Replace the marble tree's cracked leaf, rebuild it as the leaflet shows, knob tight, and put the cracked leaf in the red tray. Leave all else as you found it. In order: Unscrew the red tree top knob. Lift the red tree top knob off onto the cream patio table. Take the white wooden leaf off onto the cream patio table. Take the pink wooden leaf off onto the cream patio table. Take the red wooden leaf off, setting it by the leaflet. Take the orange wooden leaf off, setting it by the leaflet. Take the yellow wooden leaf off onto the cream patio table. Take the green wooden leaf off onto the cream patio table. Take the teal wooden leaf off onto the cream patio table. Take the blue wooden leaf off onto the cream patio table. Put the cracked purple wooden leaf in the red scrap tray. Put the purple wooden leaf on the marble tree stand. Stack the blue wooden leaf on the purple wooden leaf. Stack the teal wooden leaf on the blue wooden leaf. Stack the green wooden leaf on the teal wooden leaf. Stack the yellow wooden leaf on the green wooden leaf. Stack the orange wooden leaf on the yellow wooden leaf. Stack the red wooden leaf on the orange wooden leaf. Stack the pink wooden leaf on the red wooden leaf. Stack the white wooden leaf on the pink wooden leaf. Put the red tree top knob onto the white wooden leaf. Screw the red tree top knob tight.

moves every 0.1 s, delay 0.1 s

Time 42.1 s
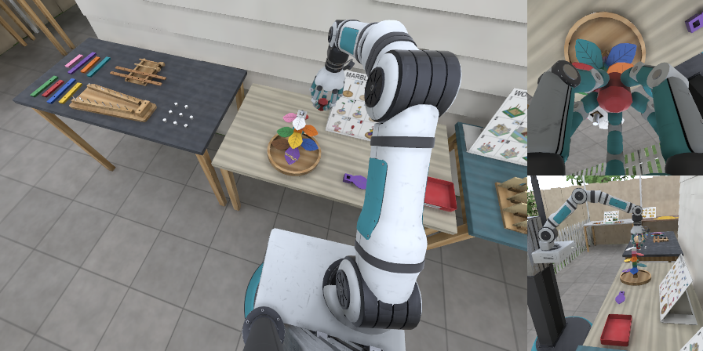C561 R558654416500600499469499405033t500475646i523492646m514520646r486519646l477492646e554556319

R530545506501510500500t500512494i483505491m490487492r510485491l517506491
R529545506501510500500r510486491
R528546506501511500500
R527546505501511500500i483504491
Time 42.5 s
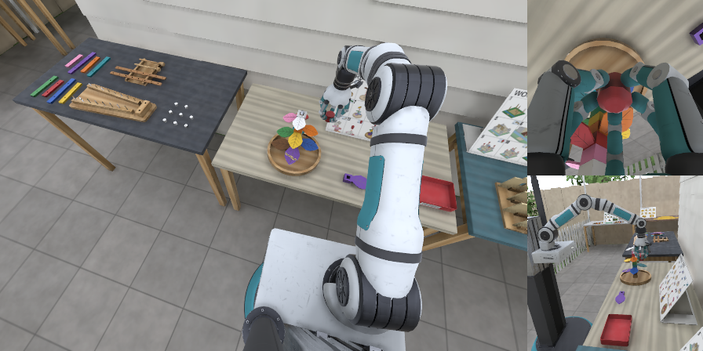C561 R571674419500600500454499411032t500476646i523493646m514519646r486519646l477492646e560567326

R527547504500511499500
R526548505500510499500
R525548505501510500500
R522548504501510500500
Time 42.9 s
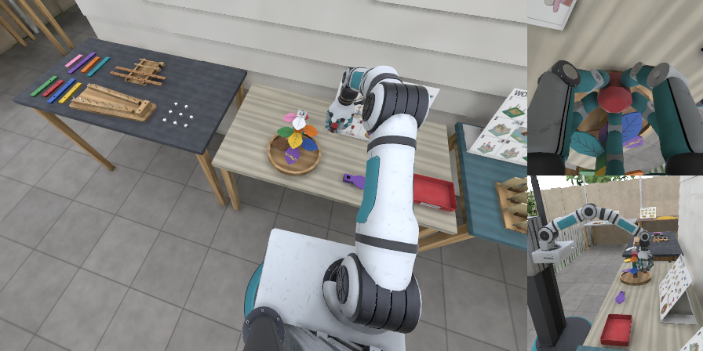C561 R582696421500600499441499419032t500476646i523492646m514519646r486519646l477492646e565581333

R520547503501508500500
R516543503501505500500
R510536502
R505528500501501499500t500510496i485504493m491489494r509487493l516505492
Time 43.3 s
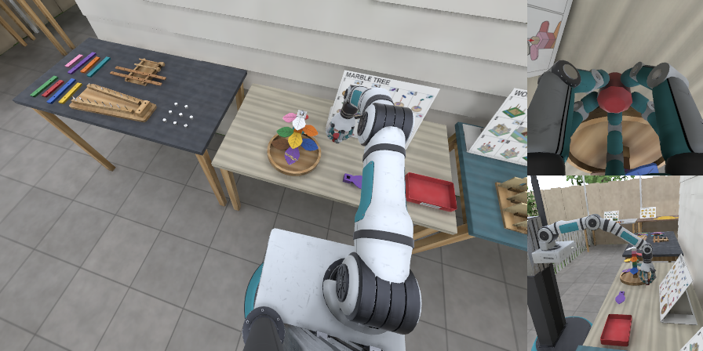C561 R589716423499600499433499426032t500476646i523492646m514519646r486519646l477492646e570599337

R501521499t500509496i486503494m492491495r508489494l514505493
R500513499t500508497i488503495m493492496r507490495l512504494
R500505499t500508496
Ri488503494
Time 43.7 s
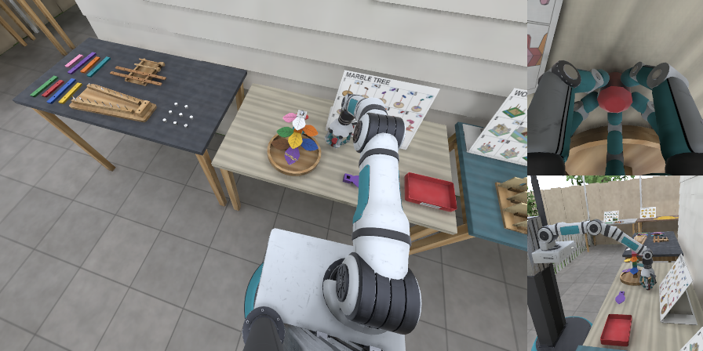C561 R590724424500600500432500426033t500476646i523492646m514520646r485519646l477492646e571608338

hold
hold
Rt500505498i492501497m496495497r504494497l508503497
Rt500501500i499500500m499499500r501499500l501500500
Rt500499500i501500500m501500500r500501500l499500500
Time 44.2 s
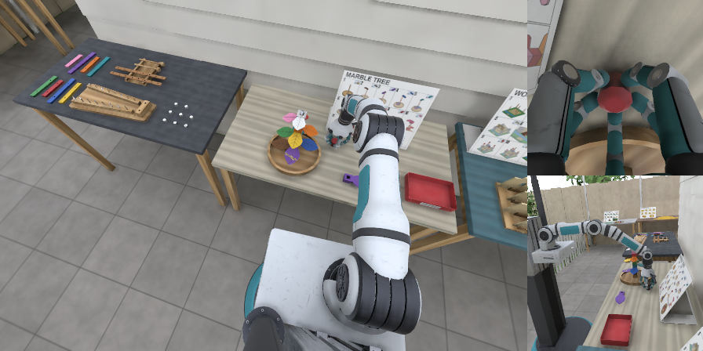C561 R590724424500600500432500426033t500476646i523493646m514520646r485520646l477492646e571608338

Ri501500500m500501500
Rt500499499m500501499r500500499l500500499
Ri501500500m500501500r499501500l499500500
Rt500496500i504499500m502503500r497503500l496499500
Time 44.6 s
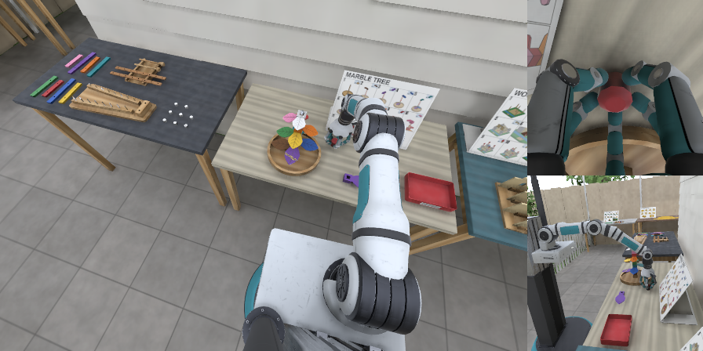C561 R590724424500600500432500426036t500474646i525492647m515521647r485521647l475492647e571608338

Ri504498499
Rm502503500l497499500
Ri502499500m502502500
R501496499r500501500
